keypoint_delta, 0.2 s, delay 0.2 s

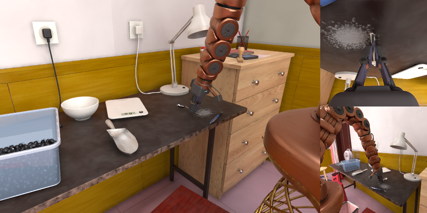R 144 360 870, -21 94 27, -77 1 -64, 7. Camera 390, 0 37 93, 100 0 0

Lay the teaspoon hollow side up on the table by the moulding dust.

R500510499504500504497500498
